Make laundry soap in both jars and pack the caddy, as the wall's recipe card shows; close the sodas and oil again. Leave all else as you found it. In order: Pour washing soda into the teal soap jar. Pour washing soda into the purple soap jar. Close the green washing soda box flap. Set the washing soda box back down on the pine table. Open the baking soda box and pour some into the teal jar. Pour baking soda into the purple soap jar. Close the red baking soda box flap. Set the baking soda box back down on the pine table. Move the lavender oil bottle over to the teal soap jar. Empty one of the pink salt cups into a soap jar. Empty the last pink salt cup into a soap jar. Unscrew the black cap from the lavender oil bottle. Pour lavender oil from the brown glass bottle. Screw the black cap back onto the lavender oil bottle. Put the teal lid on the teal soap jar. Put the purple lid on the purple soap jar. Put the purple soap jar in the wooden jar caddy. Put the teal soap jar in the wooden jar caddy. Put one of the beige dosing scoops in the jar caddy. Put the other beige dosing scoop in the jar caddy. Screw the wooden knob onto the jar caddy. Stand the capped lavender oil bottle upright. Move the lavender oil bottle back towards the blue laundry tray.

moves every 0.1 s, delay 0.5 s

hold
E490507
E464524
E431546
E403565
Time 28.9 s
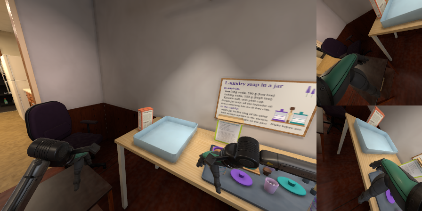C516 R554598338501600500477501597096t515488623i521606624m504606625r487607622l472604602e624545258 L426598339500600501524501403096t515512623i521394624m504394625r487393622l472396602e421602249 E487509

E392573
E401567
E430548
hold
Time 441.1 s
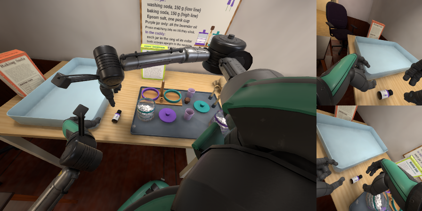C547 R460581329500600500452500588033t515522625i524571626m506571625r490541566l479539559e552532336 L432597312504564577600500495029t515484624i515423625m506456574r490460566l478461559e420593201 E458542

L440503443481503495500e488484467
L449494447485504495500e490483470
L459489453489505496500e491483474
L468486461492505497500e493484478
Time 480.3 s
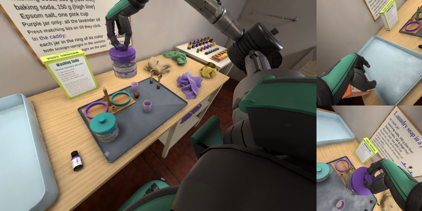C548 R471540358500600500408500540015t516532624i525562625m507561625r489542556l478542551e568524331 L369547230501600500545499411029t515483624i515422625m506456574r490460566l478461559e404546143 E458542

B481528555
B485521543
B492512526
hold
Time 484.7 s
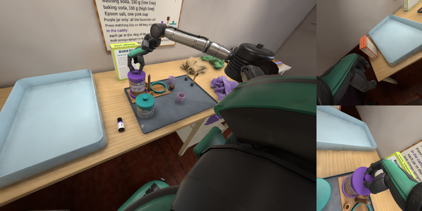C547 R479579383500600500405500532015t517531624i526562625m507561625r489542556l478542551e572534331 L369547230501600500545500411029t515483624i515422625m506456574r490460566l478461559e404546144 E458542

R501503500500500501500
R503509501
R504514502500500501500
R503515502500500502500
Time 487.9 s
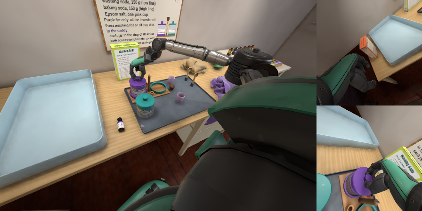C547 R480591384497600500405497532015t516532624i524562625m505561624r489542556l478542551e573538330 L369548230501600500545500411029t515483624i515422625m506456574r490460566l478461559e404547144 E458542

hold
hold
hold
hold
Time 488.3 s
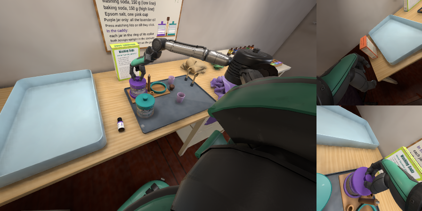C547 R480591384497600500405497532015t516532624i524562625m505561624r489542556l478542551e573538330 L369548230501600500545500411029t515483624i515422625m506456574r490460566l478461559e404547144 E458542

hold
hold
hold
hold
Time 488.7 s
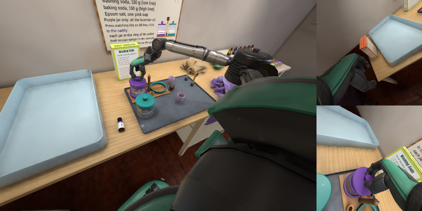C547 R480591384497600500405497532015t516532624i524562625m505561624r489542556l478542551e573538330 L369548230501600500545500411029t515483624i515422625m506456574r490460566l478461559e404547144 E458542

hold
hold
hold
hold
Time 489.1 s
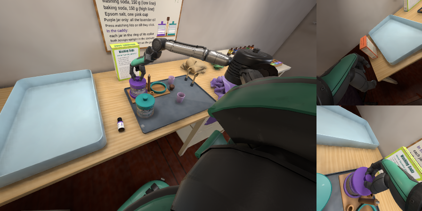C547 R480591384497600500405497532015t516532624i524562625m505561624r489542556l478542551e573538330 L369548230501600500545500411029t515483624i515422625m506456574r490460566l478461559e404547144 E458542

Rt502528489m500485493
hold
hold
hold
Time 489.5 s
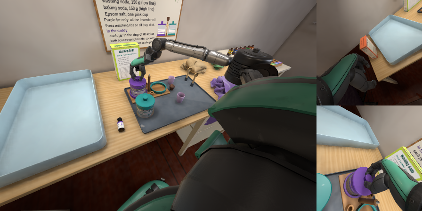C547 R480591384497600500405497532015t516532624i524562625m505561624r489542556l478542551e573538330 L369548230501600500545500411029t515483624i515422625m506456574r490460566l478461559e404547144 E458542

hold
hold
hold
R500499500500500500500
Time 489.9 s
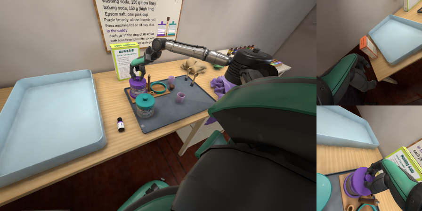C547 R480591384497600500405497532014t515532624i524562625m504561624r489542556l478542551e573538330 L369548230501600500545500411029t515483624i515422625m506456574r490460566l478461559e404547144 E458542

hold
hold
hold
hold
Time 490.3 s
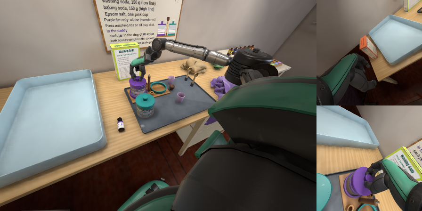C547 R480591384497600500405497532014t515532624i524562625m504561624r489542556l478542551e573538330 L369548230501600500545500411029t515483624i515422625m506456574r490460566l478461559e404547144 E458542

R500498500
hold
hold
hold
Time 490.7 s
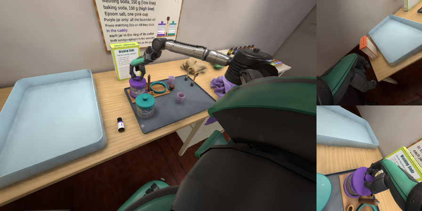C547 R480590383497600500405498532015t515532624i524562625m504561624r489542556l478542551e573538330 L369547230501600500545500411029t515483624i515422625m506456574r490460566l478461559e404547144 E458542

hold
hold
hold
hold
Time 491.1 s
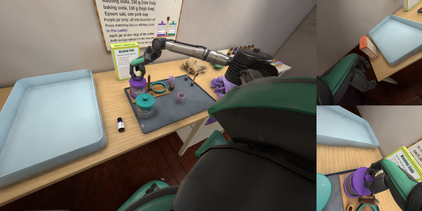C547 R480590383498600500405498532015t515532624i524562625m504561625r489542556l478542551e573537330 L369547230501600500545500411029t515483624i515422625m506456574r490460566l478461559e404546144 E458542

R500499500t501520493i499490497m501489495
Rt500506499i500497500m500497499
Rt500499500i500501500m500501500
R500500499t500499500i499502500m500501500
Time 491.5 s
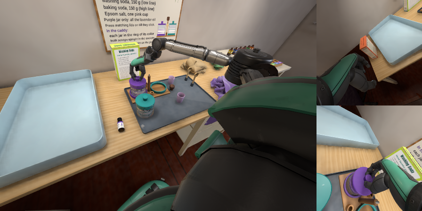C547 R480590383498600500405498532015t515532624i524562625m504561625r489542556l478542551e573537330 L369547230501600500545500411029t515483624i515422625m506456574r490460566l478461559e404546144 E458542

Rt500499499i499502499m500502499
Rt500498500i500502500m500502500
Rt500494500i500506500m500506500r500499502l500499501
Rt500489500i500511500m501512500r500499504
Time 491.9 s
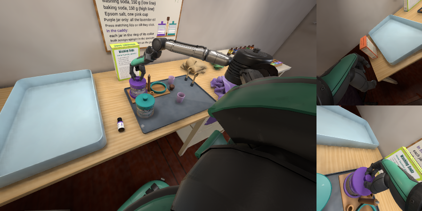C547 R480590384497600500405497532017t515530624i525563626m504562625r489542556l478542551e573537330 L369547230501600500545500411029t515483624i515422625m506456574r490460566l478461559e404546144 E458542

Rt500491500i499508500l501498505
Rm502506500r500499506l501499503
Ri500501500
Rr500499505l501499503
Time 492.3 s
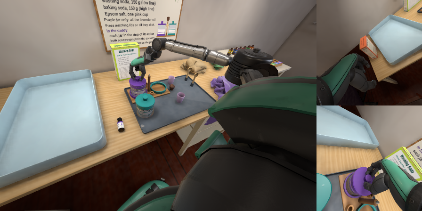C547 R480590383497600500405497532024t515527624i524567625m504565625r489542556l478541551e573538330 L369548230501600500545500411029t515483624i515422625m506456574r490460566l478461559e404547144 E458542

R501499500r500500502
R501497501r500500502
R501492501l500500502
R502483498499500499500
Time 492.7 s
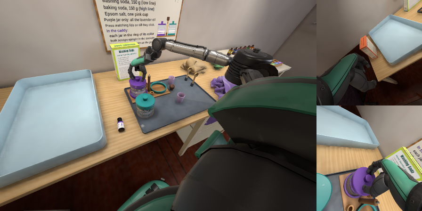C547 R480590383497600500405497532041t515518624i524575625m506575625r490541563l478540555e573538330 L369548230501600500545500411029t515483624i515422625m506456574r490460566l478461559e404547144 E458542

R504477493499499499500
R508479481500496500500
R512485468500493500500
R517492457500490499500
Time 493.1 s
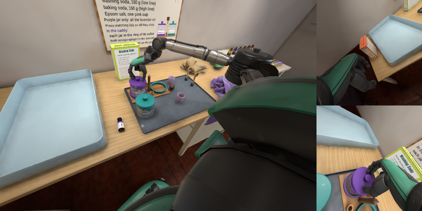C547 R480589384497600500405497532042t515518624i524575625m506575625r490540566l479538558e573537330 L369547230501600500545500411029t515483624i515422625m506456574r490460566l478461559e404547144 E458542

R520498450500489498500
R520500449499489498500
R518500453499490499500
R514500465499492499500
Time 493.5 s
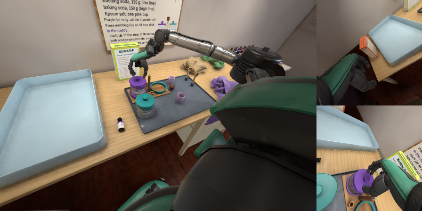C547 R483581376498600500404498527042t515518624i524575625m506575625r490540566l479539559e579535327 L369548230501600500545500411029t515483624i515422625m506456574r490460566l478461559e404547144 E458542

R509500478499495499500
R504500490499497500500
R501500497
hold
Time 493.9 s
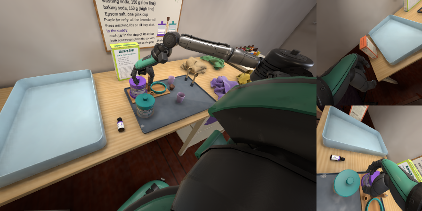C547 R491580355500600500401500512042t515518624i524575625m506575625r490540566l479539559e591533319 L369548230501600500545500411029t515483624i515422625m506456574r490460566l478461559e404547144 E458542

hold
hold
hold
R499500500
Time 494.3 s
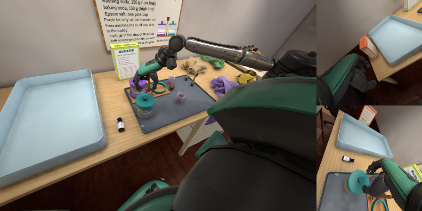C547 R494580349500600500400500506042t515518624i524575625m506575625r490540566l479539559e594532316 L369547230501600500545500411029t515483624i515422625m506456574r490460566l478461559e404547144 E458542

hold
hold
R500500500
hold
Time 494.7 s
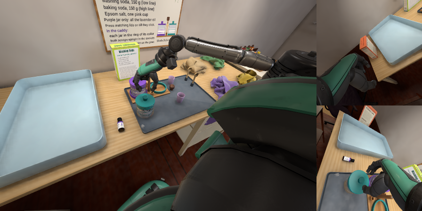C547 R494580349500600499400501506042t515518624i524575625m506575625r490540566l479539559e594532316 L369547230501600500545500411029t515483624i515422625m506456574r490460566l478461559e404547144 E458542

hold
R500507500
R499516499
R499523499501501500500
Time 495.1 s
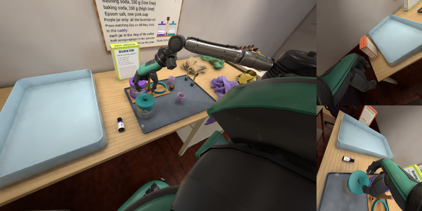C547 R493580349500600499400501506042t515518624i524575625m506575625r490540566l479539559e594532316 L369548230501600500545500411029t515483624i515422625m506456574r490460566l478461559e404547144 E458542

R499526500
R499522500
R499514500
R500506500
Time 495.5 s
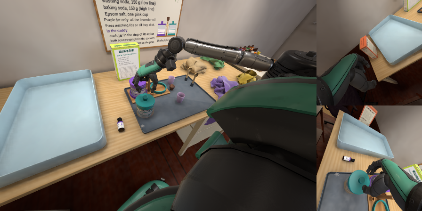C547 R493583349501600499400501506042t515518624i524575625m506575625r490540566l479539559e593532316 L369548230501600500545500411029t515483624i515422625m506456574r490460566l478461559e404547144 E458542

hold
hold
hold
R500500500t500504500i500496500m500496500
